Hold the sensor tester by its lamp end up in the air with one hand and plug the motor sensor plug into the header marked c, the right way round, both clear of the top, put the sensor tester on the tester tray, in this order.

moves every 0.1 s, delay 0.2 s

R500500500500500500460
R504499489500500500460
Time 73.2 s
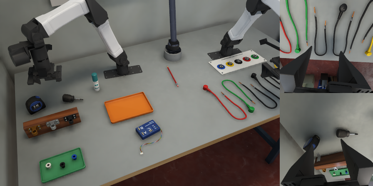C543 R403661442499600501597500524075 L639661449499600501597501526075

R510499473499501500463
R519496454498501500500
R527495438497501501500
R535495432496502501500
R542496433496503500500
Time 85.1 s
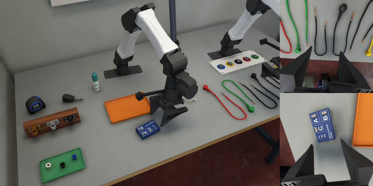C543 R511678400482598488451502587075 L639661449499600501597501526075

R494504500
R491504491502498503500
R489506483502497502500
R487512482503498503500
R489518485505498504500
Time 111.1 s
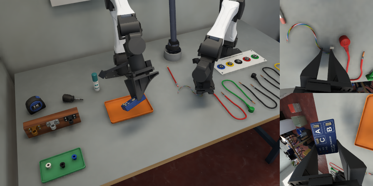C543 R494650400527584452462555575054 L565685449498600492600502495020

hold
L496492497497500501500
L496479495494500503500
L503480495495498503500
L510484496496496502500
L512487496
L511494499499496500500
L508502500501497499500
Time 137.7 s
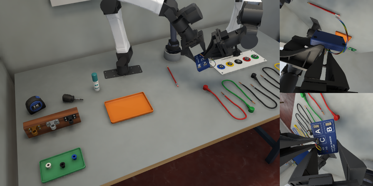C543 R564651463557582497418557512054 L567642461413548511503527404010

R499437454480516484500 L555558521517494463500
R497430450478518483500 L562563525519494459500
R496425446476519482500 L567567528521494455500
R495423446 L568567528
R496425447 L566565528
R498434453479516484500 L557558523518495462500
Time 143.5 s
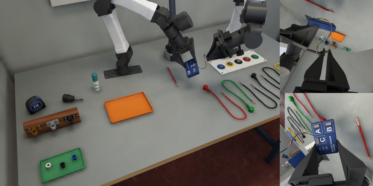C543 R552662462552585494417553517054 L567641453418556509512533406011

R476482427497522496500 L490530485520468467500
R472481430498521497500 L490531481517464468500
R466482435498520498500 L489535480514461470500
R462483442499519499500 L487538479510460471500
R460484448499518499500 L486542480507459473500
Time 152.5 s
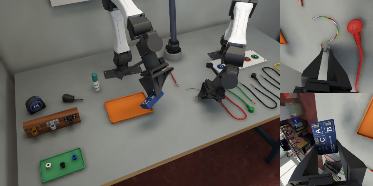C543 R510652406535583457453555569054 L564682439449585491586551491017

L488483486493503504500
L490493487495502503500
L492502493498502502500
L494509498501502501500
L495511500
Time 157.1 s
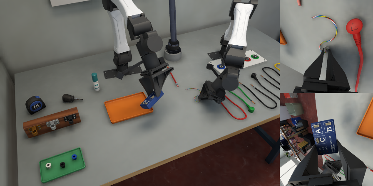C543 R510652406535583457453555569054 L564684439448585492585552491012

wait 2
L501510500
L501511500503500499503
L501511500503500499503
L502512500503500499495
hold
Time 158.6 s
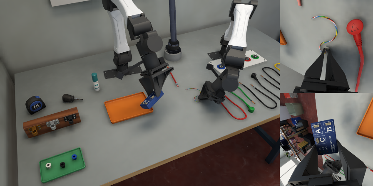C543 R510652406535583457453555569054 L564684439447585493585552492010

L497498495499507474500
L500502502501508471500
L506509508503508469500
L512511512505507470500
L516510513505506472500
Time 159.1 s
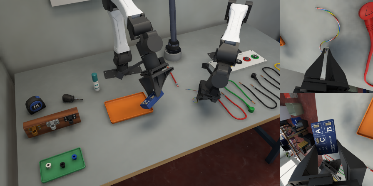C543 R510652406535583457453555568054 L559680435463592490592535484010

L516509511505505476500
L515510510505504481500
L512512508505503486500
L510514507
L508515506504502493500
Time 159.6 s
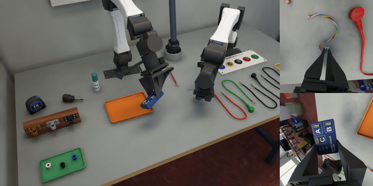C543 R510652405535583457453555568054 L561682437487599494597512480010

L505514505504502495500
L503514504
L502515505504502496500
L502514504
hold
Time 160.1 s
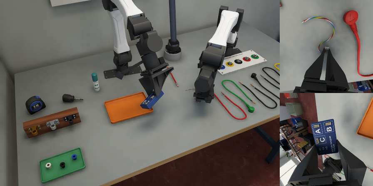C543 R510652405535583457453555568054 L563684438492600498598507480010

hold
L502514502502501498500
L502517502503500498500
L503522502503500497500
L505526502
L505527503504500496500
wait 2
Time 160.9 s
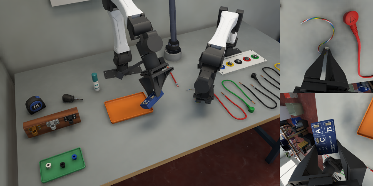C543 R510652405535583457453555568054 L564685438493600498598507480010

L506532503504500495500
L508539503505500494500
L508540503
hold
hold
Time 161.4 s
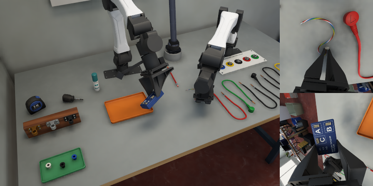C543 R510652405535583457453555568054 L564686439493600499598507480010

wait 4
L505529502504500496496
L503520500502500497500
L501509499501500499500
L500501498500500500500
L500500498
L499500498
L499500498500500500500
hold
R504495498499498500500 L500498499500500500500
R515497506497494500500 L499483499500501501500
R530498516496489501500 L499464500500502502500
R546500528495483502500 L503445503500508507500
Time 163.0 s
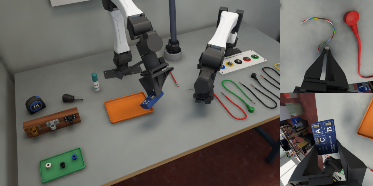C543 R510652406535583457452555568054 L564685438492600498598507480010

R558503539495478502500 L509435509501515513500
R561502545495477502500 L517439520503523519500
R559501547494477501500 L524444526503528523500
R556501551494477500500 L524449526500532527500
R551501556494478500500 L520456527498534529500
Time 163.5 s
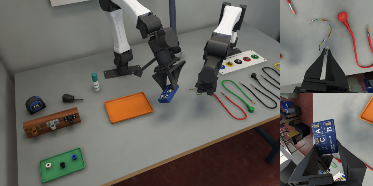C543 R530655421543584468434554552054 L567668440480598500593519468010

R546501560494478499500 L514461526494535531500
R541501561494478499500 L509462524490535532500
R537500561494478498500 L507461523486534533500
R532499559495479498500 L506458520482532534500
R529498557495480498500 L504458519478530534500
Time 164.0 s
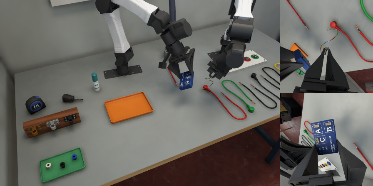C543 R547658442549585479420553529054 L574657447456589508570540441010

R526495552495482498500 L503459518476528533500
R528491540496485499500 L501461517475525532500
R532486525497489500500 L499463515474523530500
R535481508498494500500 L497465513474520528500
R537476496499497499500 L496468512475517526500
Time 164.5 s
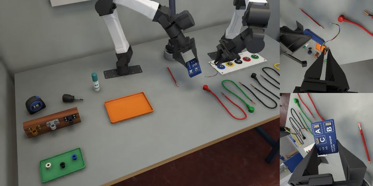C543 R557659465552585492415552504054 L578643453428569506531540414010

R532475491 L493471510475514523500
R525479490 L491477508477512520500
R516487493 L486486506481508514500
L482495504486505509500
L480502502491503505500
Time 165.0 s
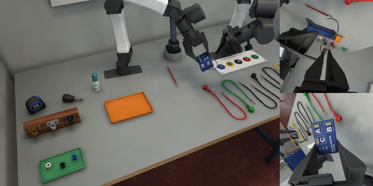C543 R568652464553584492416554502054 L577636457415553504511525404010

L480503501
L483501500
hold
R504496497
hold
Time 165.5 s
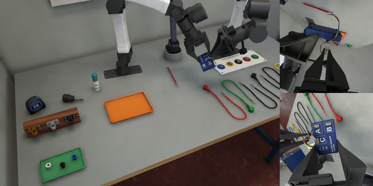C543 R568652464552585493415552501054 L572638458413550503506518402010

hold
hold
R502495491497503500500 L496495503497502502500
R499494485495506500500 L495495503494504503500
R498493481493507501500 L494495503492506503500
R496491479491508501500 L493495502490508503500
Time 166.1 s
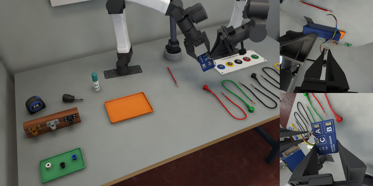C543 R568652464552585492415552501054 L571638457413549502507516402010

R496490478490509501500 L492494503489508504500
R496490479491509501500 L492494503489508504500
R497490482492507500500
L495494503493505503500
hold
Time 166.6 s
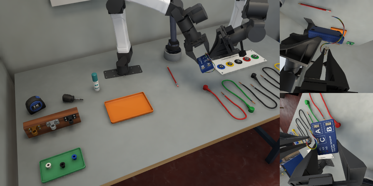C543 R567651459549585483414550503054 L570638457413549503501510400010

hold
R502494493498503499500
L496494504
L496495505
R504496499502501498500 L497500507501501500500
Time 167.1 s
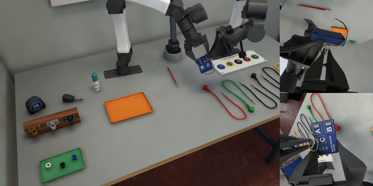C543 R566651458548585479413550504054 L570638457412548504499506400010

R506497504505500498500 L497505511504500498500
R507498507507499497500 L496508513506500497500
R508498509508499497500 L497510514507499496500
R507497507507499497500 L498508511
L500505508
hold
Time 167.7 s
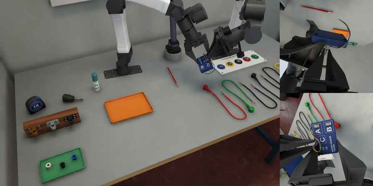C543 R566651460549586484414550505054 L569640460413549507498512401010

hold
R505495500502500498500 L501500503500499498500
R506496501503500497500 L502501503501498497500
R506496501 L502501503502498497500
hold
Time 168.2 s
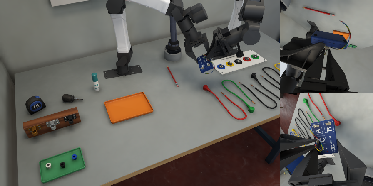C543 R567652461550586487414551506054 L569641460414550507499514401010

hold
hold
R506494498499498498500 L501500502500499498500
R507494497498496498500
hold
hold
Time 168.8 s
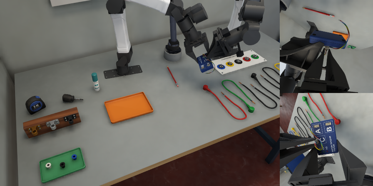C543 R567652462550586489414551506054 L569641460414551507501515401010

R506494497
hold
hold
R505495497500501498500 L501500503501499498500
R504495497502504498500 L501500503502498498500
hold
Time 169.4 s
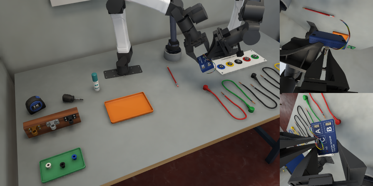C543 R567652462550586490414551503054 L569642460414551507501516401010

L501500503501498498500
R504495497
L501500502500499498500
hold
hold
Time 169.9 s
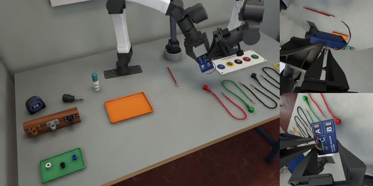C543 R567652462550586490414551506054 L569642460415552507503518402010

R504496497501502498500
hold
L501500502
R504496497501502498500 L501500502500499498500
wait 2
L501500503500499498500
L501500502501499498500
L502500502
L502500502500499497500
hold
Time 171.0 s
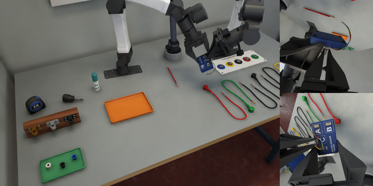C543 R567652462550586490414551507054 L570642460415553507504519402010

hold
hold
R504493494498502498500 L504502502500499497500
R503489491497502497500 L505505503500499496500
R503485488495503496500 L509509504501499494500
R503480485494504495500 L512514505503498491500
R503473480492506493500 L518521507505498488500
R503466475490507492500 L522527509507497484500
R503465475489508491500 L523528510508497484500
R503465475
hold
hold
R504478486494504494500 L514515503502498491500
R504488496498501497500 L507505498498499496500
R504491498499500497500 L506503496497500497500
R505490498
R505485494497501495500 L510509498499499494500
R506479489495503494500 L515515499501498490500
R506472483493505492500 L521522502503497486500
R506466479491506490500 L526529504505496483500
R506465478490506490500 L527529505505496482500
L527529505
hold
hold
R507475489495502493500 L519519496499497488500
R508484498498499494500 L512511489495498492500
R509486500499499495500 L511509488493498493500
L512510489494498493500
R508482495497501494500 L514514492497498491500
R507477489495503492500 L518519497500497488500
R506472482492505491500 L522524501503497485500
R506467478490507490500 L525529505506496483500
R505466477 L526529506
R505466477 L526529506506496482500
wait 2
R506472484491502492500 L520521502503497488500
R506477489492499494500 L516515500501498491500
R506478489493500494500 L516516499
R506477487495504493500 L516518498501498489500
R505476485496507492500 L517520498501497487500
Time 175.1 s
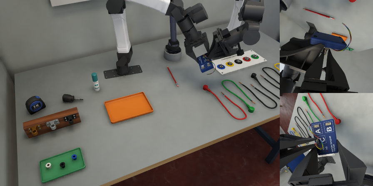C543 R567652462551586489414551506054 L571643460416554506505518402010

R505473482496509490500 L520524499502496485500
R504464476492510489500 L527530504506496481500
R504455470488510487500 L534537509509495477500
R504453470487509487500 L535538511510495477500
L535538511
R504453470486509488500 L535537510510495477500
L535537510
hold
L535538511
R502450465485511487500 L538541515513495474500
R500446459483514486500 L542544520516495472500
R497440452480517485500 L547548529520494469500
R494433444477520484500 L551550537525494466500
R490426437474524483500 L555552546530495463500
R487420430471527482500 L558554554534495461500
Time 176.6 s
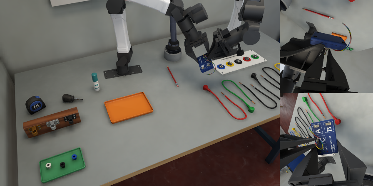C543 R567651461552585489415553508054 L571643460417555506505519402010

R485415427470528481500 L562556559536495459500
R483411424468530481500 L565557562538495457500
hold
R484413427469529481500 L563555559537495458500
R490425440474523483500 L555550545529495464500
R496439453480517486500 L546544529520495470500
R500452465485512488500 L536536518514495477500
R503463474489508490500 L527529510509496482500
R503465475490507491500 L525527508508496483500
R503465475 L525528508508496483500
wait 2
R504476482493505493500 L516518506505497488500
R504487489497503496500 L507507503502498494500
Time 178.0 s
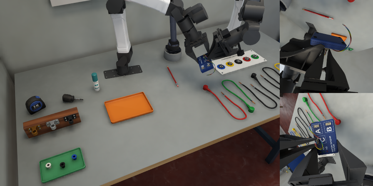C543 R567652461551585489415552508054 L571643460416554505505517402010

R503498498501500499500 L499494500498500501500
R502507505504498501500 L492485498495501506500
R501508506504498502500 L491483498495502507500
R501508506
L493484497
R501508505504499501500
hold
hold
R502502500502500500500 L497491499497500502500
R503497497500501499500 L501497500499500500510
R503496496500501498500 L502498500499499499506
L502498499
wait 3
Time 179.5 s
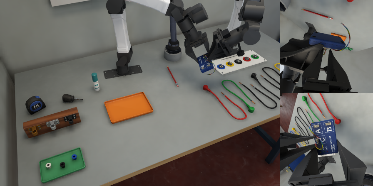C543 R567652462551586490415551508054 L570643460416554505505517402016

hold
R488505497499502498500 L511489497499500500500
R472513495498505498500 L522482493499500501500
R455521484498511503500 L537477488500499499500
R444521469499518508500 L548481484502496496500
R448511451498524510500 L548500490511491490500
R450506443498528512500 L543519498520485485500
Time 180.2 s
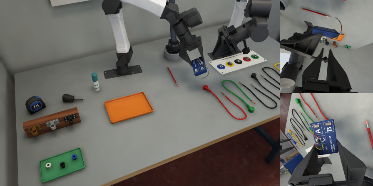C543 R559658461548587489413549510054 L577638456416555501507514401016

R445506444499530514500 L539533501526479481500
R440506448500530516500 L538537499528474478500
R437504451501530517500 L538536495526471477500
R432502455502531517500 L538535493525469477500
R428499460502531517500 L534532493521470479500
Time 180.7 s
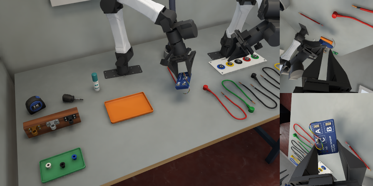C543 R539662440527593476416535542054 L591643453427568498531531410016

R425498466503531517500 L529529494518473482500
R423497472504530518500 L522523496513479487500
R421496477505530518500
R420494482505530519500
R420495486506529518500
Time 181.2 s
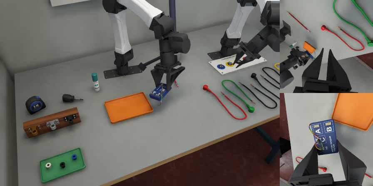C543 R516663428502597475431520569054 L599649451441580494558537427016

R425506489506524517500
R431519490505518514500
R444527491
R457532493503504507500
R474525493
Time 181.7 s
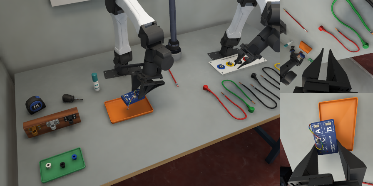C543 R489665422479597485455504589054 L600650451443582493562537431016

hold
hold
hold
hold
hold
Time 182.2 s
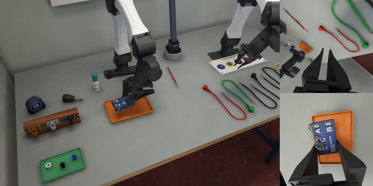C543 R481672422476596489457500590054 L600650451443582493562537431016

hold
R497511498499502503500
R499520498499503503500
R504525502499504503500
R510523507
R517514511496503500500
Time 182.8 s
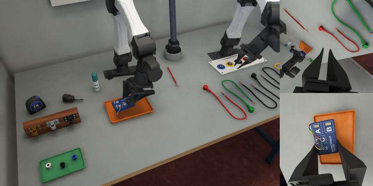C543 R482673421476596488457501590054 L600650451443582493562537431016

R521506514494502499500
R521504517495503498500
R518504520496503498500
R515502519
R512502518497503497500
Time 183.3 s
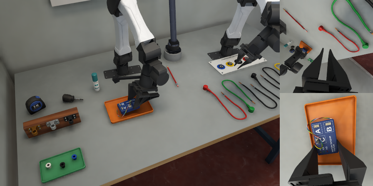C543 R488680426475596488458500591054 L600650451443582493562537431016

R508501513
R505500508
hold
hold
R498505499498501500500
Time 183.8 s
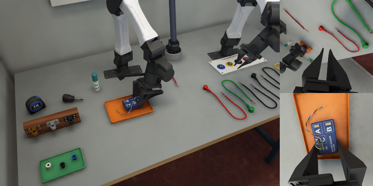C543 R491681431476596488459501591054 L600650451443582493562537431016

R495510498499500502500
R493514497499500503500
R493514497
R495513498
R497512500501500501500
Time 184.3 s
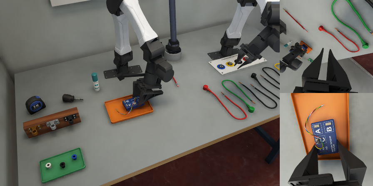C543 R490682431475596487460502592054 L600650451443582493562537431016

hold
hold
R500505498500500499518
R501500496498500499500
R501499496
R501498498
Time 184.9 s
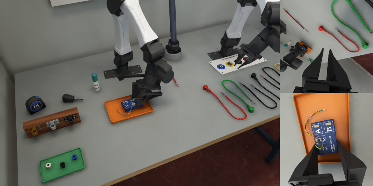C543 R490683430473595486460503592056 L600650451443582493562537431016

hold
R500495498
R501479497498500499500
R502460496498500498500
R503440495
R502428495
R498431501
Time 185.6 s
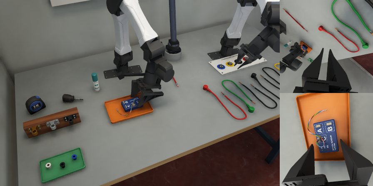C543 R490679430474595484460504592072 L601650451443582493562537431016

R492443510
R489462514
hold
hold
hold
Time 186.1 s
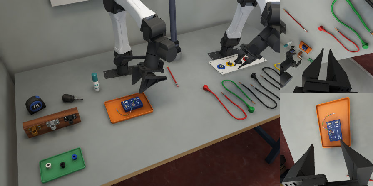C543 R492657427477595480460509591072 L601650451443582493562537431016

R498494503
hold
hold
hold
hold
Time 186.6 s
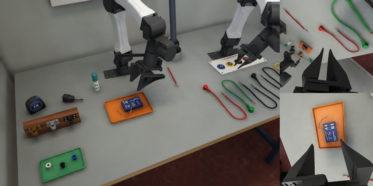C543 R490657430474595484460505592072 L601650451443582493562537431016

hold
hold
hold
hold
hold
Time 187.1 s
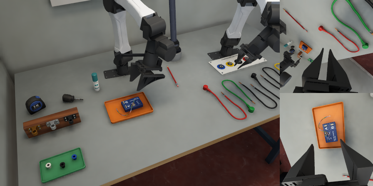C543 R490657430474595484460504592072 L601650451443582493562537431016

hold
hold
hold
hold
hold
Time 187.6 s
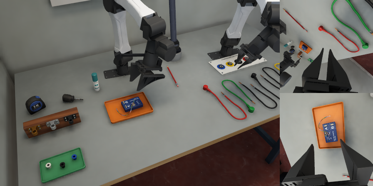C543 R490657430474595484460504592072 L601650451443582493562537431016

done
